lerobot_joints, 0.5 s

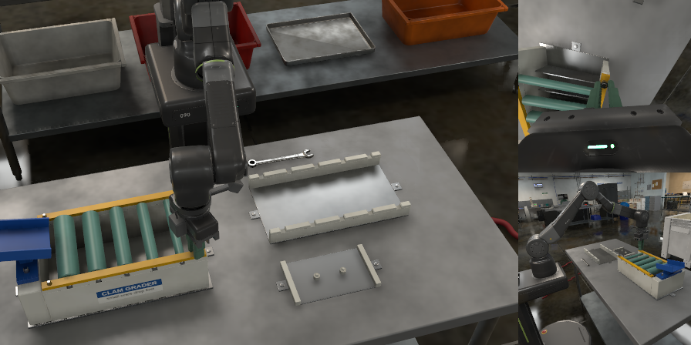R joints 7 58 52 0 70 65, 708 -152 133, 0 0 -100, 95 30 0, 12. Torso joints 526. Base. Camera 1532 -277 1167, -68 21 -70, 28 96 2
{"j1.pos": 7.5, "j2.pos": 57.9, "j3.pos": 52.0, "j4.pos": -0.2, "j5.pos": 70.0, "j6.pos": 65.2, "grip.pos": 11, "t1.pos": 526.1, "forward.pos": 0.0, "left.pos": 0.0, "turn_left.pos": 0.0}

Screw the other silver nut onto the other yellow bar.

{"j1.pos": 7.4, "j2.pos": 57.4, "j3.pos": 53.0, "j4.pos": 0.0, "j5.pos": 69.7, "j6.pos": 127.8, "grip.pos": 0, "t1.pos": 526.0, "forward.pos": -0.1, "left.pos": 0.0, "turn_left.pos": 0.0}
